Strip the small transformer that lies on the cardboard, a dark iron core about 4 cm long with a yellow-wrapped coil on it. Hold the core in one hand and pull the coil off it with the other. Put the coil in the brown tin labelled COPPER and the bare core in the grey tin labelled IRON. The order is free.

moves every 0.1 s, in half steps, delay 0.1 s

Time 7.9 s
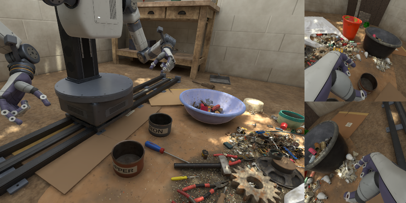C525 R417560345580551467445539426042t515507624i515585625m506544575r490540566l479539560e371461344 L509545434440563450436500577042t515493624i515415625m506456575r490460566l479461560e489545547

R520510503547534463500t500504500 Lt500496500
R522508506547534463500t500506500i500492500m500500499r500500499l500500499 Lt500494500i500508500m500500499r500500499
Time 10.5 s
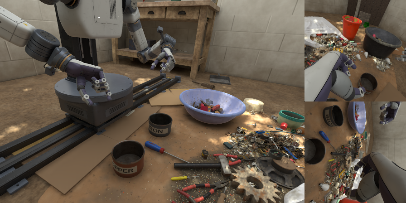C525 R460556364546575452572500569034t515513624i515580625m506544575r490540566l479539560e360467349 L509545434440563450436500577034t515487624i515420625m506456575r490460567l478461560e489545547

R550484524553540482500 L519504489512496505500
R552484524555538482500 L536506481521492508500
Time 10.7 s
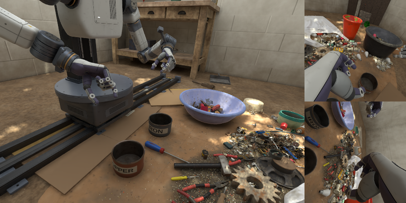C525 R465554367545580460580484557034t515513624i515580625m506544575r490540566l479539560e361471348 L510545433440564451436498576034t515487624i515420625m506456575r490460567l478461560e489545546

R553484522555538482500 L550508472529490510500
R553484522555538482500 L565514463537484511500
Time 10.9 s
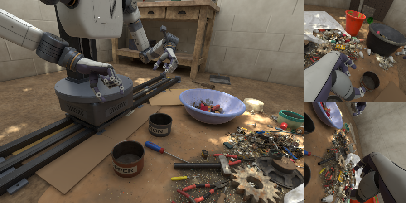C525 R470553369545584469585470543034t515513624i515580625m506544575r490540566l479539560e363474347 L513546432440566454434490574034t515487624i515420625m506456575r490460567l478461560e493545543

R552484524555538484500 L573520459541480509500
R554484524555538484500 L575524457544474503500
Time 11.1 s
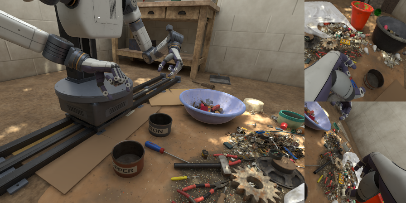C525 R475551372547586479588459525034t515513624i515580625m506544575r490540566l479539560e364479347 L520548428439569460431479569034t515487624i515420625m506456575r490460567l478461560e499544536

R556484524557538484500 L575528457542470497500
R556484524557536484500 L571532461537466491500
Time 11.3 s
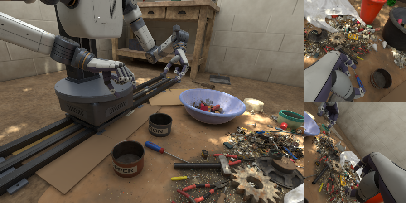C525 R481550374549586489587451506034t515513624i515580625m506544575r490540566l479539560e367484346 L527550424442574465425469559034t515487624i515420625m506456575r490460567l478461560e505542528

R556482526555536482500 L569536463531464484500
R558482528555536482500 L564540469526462478500
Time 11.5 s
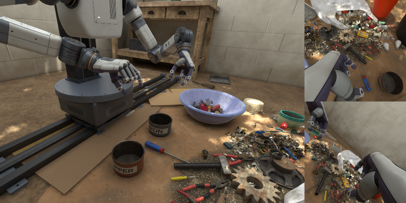C525 R486548377553585499584448486034t515513624i515580625m506544575r490540566l479539560e369490347 L534553421448579468418465546034t515487624i515420625m506456575r490460567l478461560e509540521

R558484528557536482500 L560544472520460471500
R562484529559534484500 L556548480511462465500
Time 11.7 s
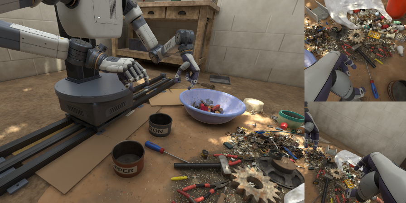C525 R492547380558581508578447466034t515513624i515580625m506544575r490540566l479539560e372497347 L540558418458585469411468533034t515487624i515420625m506456575r490460567l478461560e511539515

R564482529557534484500 L555552484501464462500
R566482531557534484500e554586530 L557556492491468463500
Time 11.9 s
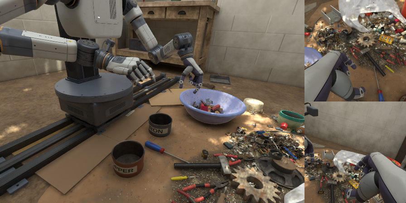C525 R498545383564575516570451448034t515513624i515580625m506544575r490540566l479539560e376505349 L546562415472590467405478520034t515487624i515420625m506456575r490460567l478461560e510539512

R566482533557532482500 L562558497481472464500
R570482533557532482500 L568556505472482472500
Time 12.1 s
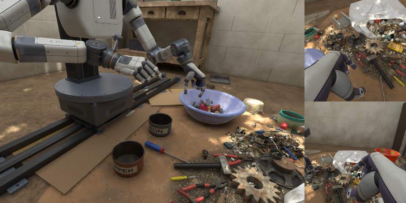C525 R505543386570568522561459432034t515513624i515580625m506544575r490540566l479539560e381513352 L553568414487592462401490510034t515487624i515420625m506456575r490460567l478461560e508541512

R572482533557532482500 L572552509465492481500
R572482535555530482500e571586565 L571544513464500493500
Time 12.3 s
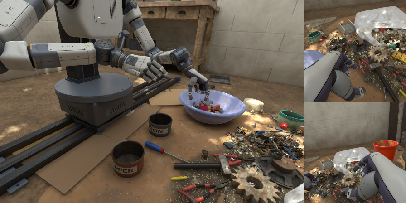C525 R512541389577559527551470419034t515513624i515580625m506544575r490540566l479539560e387522356 L560573414497588453400499506034t515487624i515420625m506456575r490460567l478461560e505543514

R570482535551526484500 L565536515466506499500
R556484526539520487500 L551522512474508504500
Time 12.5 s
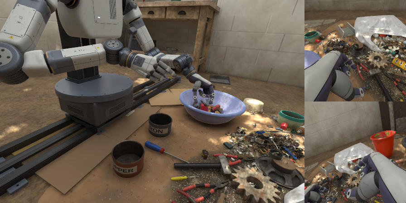C525 R519539393583548529541483410034t515513624i515580625m506544575r490540566l479539560e394530363 L566577415498583444400501506034t515487624i515420625m506456575r490460567l478461560e504543517

R539490519529514492500 L535512509482506505500
R519496509514508495500 L518504505490504503500
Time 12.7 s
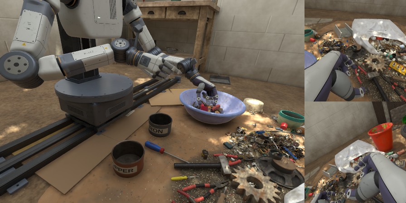C525 R524537395586541530535494407034t515513624i515580625m506544575r490540566l479539560e400536369 L571579416495578437400500509034t515487624i515420625m506456575r490460567l478461560e506542520

hold
L502500502498500500500
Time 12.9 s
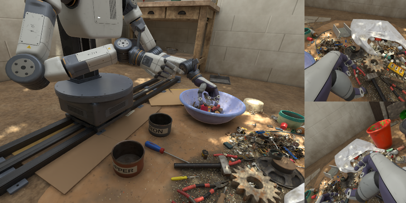C525 R526536396587539529533497406034t515513624i515580625m506544575r490540566l479539560e403539371 L572579416493576435401500510034t515487624i515420625m506456575r490460567l478461560e507542520

R500500500 L500500500
hold
R500502500 L500504500
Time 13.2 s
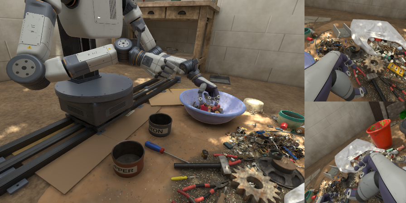C525 R526536396588539529533497406034t515513624i515580625m506544575r490540566l479539560e403539372 L572579416493575435400500510034t515487624i515420625m506456575r490460567l478461560e507542521

R500512500e500508498 L500512500e504508502
R500524500e500522498 L500524500e506522502
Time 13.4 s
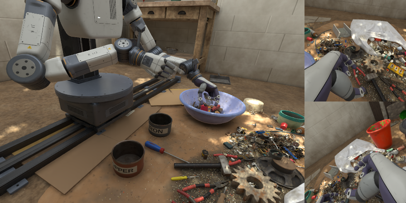C525 R526536396588539529533497406034t515513624i515580625m506544575r490540566l479539560e403539372 L572579416494575435400500510034t515487624i515420625m506456575r490460567l478461560e507542521

R500540500e500538498 L500540500e504538502
R500550500e498548500 L500550500e500546500
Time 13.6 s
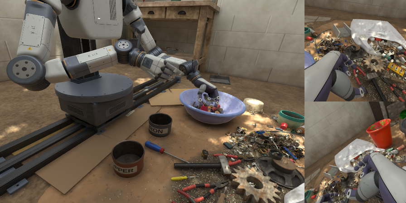C525 R526538396587539529533497406034t515513624i515580625m506544575r490540566l479539560e403541372 L572581416494575435400500510034t515487624i515420625m506456575r490460567l478461560e507543521

R500560500e496550504 L500560500e496550498
R500556500e496550504 L500556500e498548498
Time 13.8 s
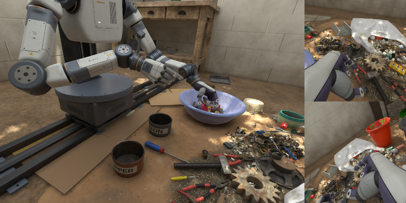C525 R526543396587539529533497406034t515513624i515580625m506544575r490540566l479539560e403545372 L572586416494575435400500510034t515487624i515420625m506456575r490460567l478461560e507548521

R500552500e498548502 L500552500e498548498
R500542500e500546498 L500542500e500546500
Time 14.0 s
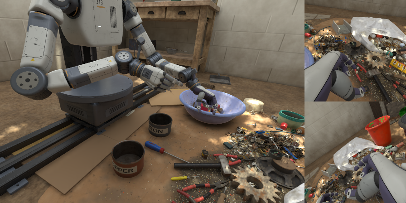C525 R526549396587539529533497406034t515513624i515580625m506544575r490540566l479539560e402550372 L572592416493575435400500510034t515487624i515420625m506456575r490460567l478461560e507552521

R500542500e500546498 L500544500e500546500
R500544500e500546500 L500546500e500546500
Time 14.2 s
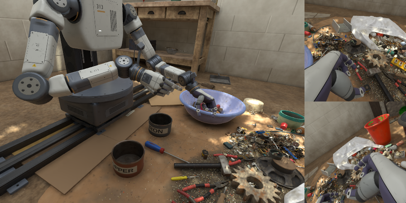C525 R526554396587539529533497406034t515513624i515580625m506544575r490540566l479539560e402554372 L572596416494575435400500510034t515487624i515420625m506456575r490460567l478461560e507557521

R500546500e500546500 L500548500e500546500
R500548500e500546500 L500546500e500546500
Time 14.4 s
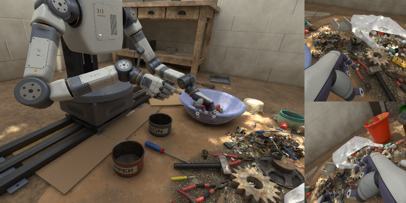C525 R526558396588539529533497406034t515513624i515580625m506544575r490540566l479539560e402559372 L572600416494575435400500510034t515487624i515420625m506456575r490460567l478461560e507561521

R500544500e500546500 L500544500e500546500
R500544500e500546498 L500544500e502546502
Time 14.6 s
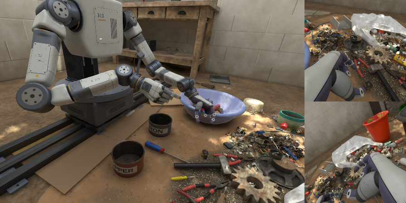C525 R526562396588539529533497406034t515513624i515580625m506544575r490540566l479539560e402563372 L572605416494575435400500510034t515487624i515420625m506456575r490460567l478461560e507565521

R500544500e500546500 L500546500e500546500
R500546500e500546500 L500544500e500546500
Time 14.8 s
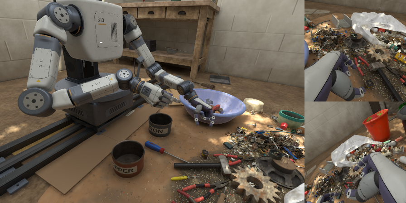C525 R526566396588539529533497406034t515513624i515580625m506544575r490540566l479539560e402567372 L572609416493575435400500510034t515487624i515420625m506456575r490460567l478461560e507570521

R500546500e500546500 L500544500e500546500
R500540500e502544498 L500540500e502546502
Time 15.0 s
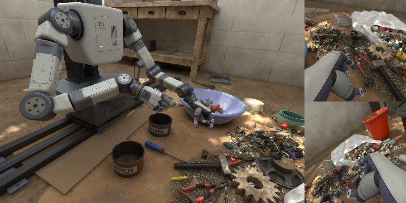C525 R526571396587539529533497406034t515513624i515580625m506544575r490540566l479539560e402572372 L572613416494575435400500510034t515487624i515420625m506456575r490460567l478461560e507574521

R500528500e504538494 L500528500e504540502
L500514500
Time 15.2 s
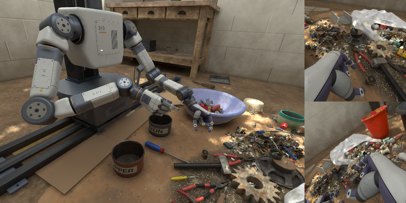C525 R526575396587539529533497406034t515513624i515580625m506544575r490540566l479539560e403576372 L572617416493575435400500510034t515487624i515420625m506456575r490460567l478461560e507579521

hold
hold
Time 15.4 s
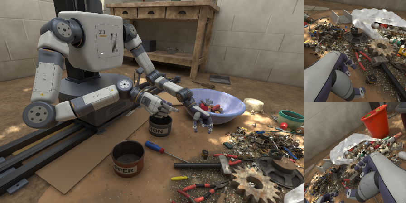C525 R526577396588539529533497406034t515513624i515580625m506544575r490540566l479539560e403579371 L572619416493575435400500510034t515487624i515420625m506456575r490460567l478461560e507582521

hold
hold
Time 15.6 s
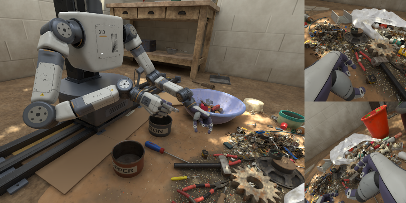C525 R526576396588539529533497406034t515513624i515580625m506544575r490540566l479539560e403579371 L573619416494575435400500510034t515487624i515420625m506456575r490460567l478461560e507582521

hold
L501514486t500496500i500502500r500500499
L502528472t500488499i500510499m500500498r500500498l500500498
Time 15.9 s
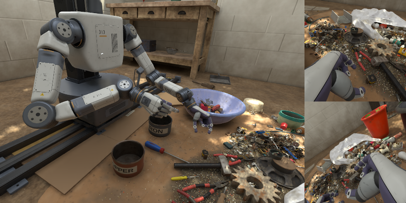C525 R526577396588539529533497406034t515513624i515580625m506544575r490540566l479539560e403579371 L572619416494575435400500510034t515487624i515420625m506456575r490460567l478461560e507582521

L505544454t500494500i500504500m500500499r500500499l500500499
L506552444500502500500t501487498i501512498m500500497r500500498l501500498
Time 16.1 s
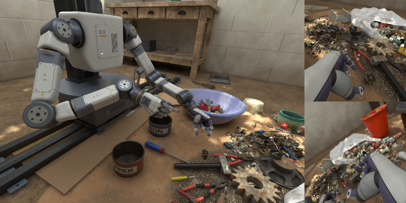C525 R526577396588539529533497406034t515513624i515580625m506544575r490540566l479539560e403579371 L573623413493575435400500510024t515480624i515426625m506456574r490460565l478461559e507582518

L506558442t500504500i500497500m500500501r500500501l501500501
L504556450i499496501
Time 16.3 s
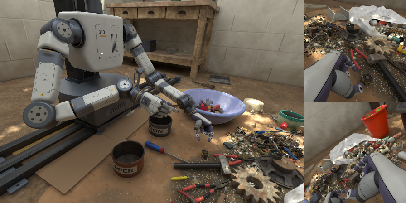C525 R526577396587539529533497406034t515513624i515580625m506544575r490540566l479539560e403579372 L573628407493575435401500511017t516475623i516430624m506456572r490460565l479461558e507582512

L501552460l500500501
L500546468
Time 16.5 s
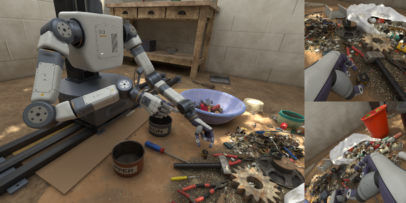C525 R526577396587539529533497406034t515513624i515580625m506544575r490540566l479539560e403579372 L574633402493575435401500511026t515481624i515424625m506456574r490460566l479461560e507581505

L500538476
L499532482
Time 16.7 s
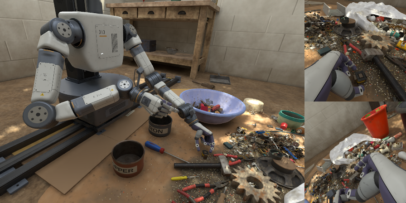C525 R526577396587539529533497406034t515513624i515580625m506544575r490540566l479539560e403579372 L574637399493575435401500511028t515482624i515423626m506456574r490460566l479461560e506580500

L499520490
hold
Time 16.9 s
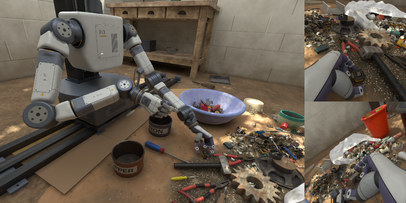C525 R526577396588539529533497406034t515513624i515580625m506544575r490540566l479539560e403579372 L573640398493575435401500511028t515483624i515423626m506456574r490460566l479461560e506579496

hold
hold
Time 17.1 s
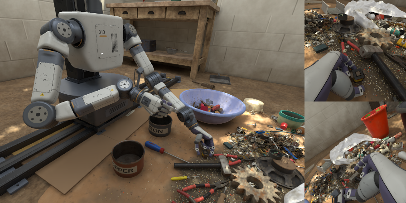C525 R526577396588539529533497406034t515513624i515580625m506544575r490540566l479539560e403579372 L573641398493575435401500511028t515483624i515423626m506456574r490460566l479461560e506579495

Lt500495501i500506500
hold
Lt500495500i500506500
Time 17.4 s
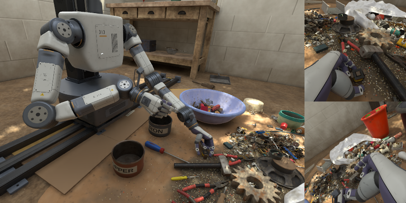C525 R526577396588539529533497406034t515513624i515580625m506544575r490540566l479539560e403579371 L573641398493575435401500511024t515480625i515426626m506456574r490460566l479461560e506579495

Lt500495500i500507500
Lt500495500i500507500
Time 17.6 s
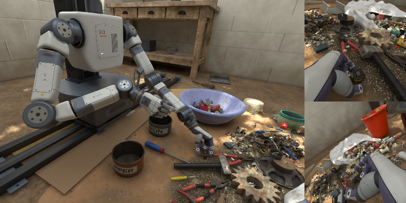C525 R526577396588539529533497406034t515513624i515580625m506544575r490540566l479539560e403579371 L573641398493575435401500511020t515477625i515429626m506456574r490460566l479461560e506579495

Lt500495500i500507500
Lt500495500i500501500
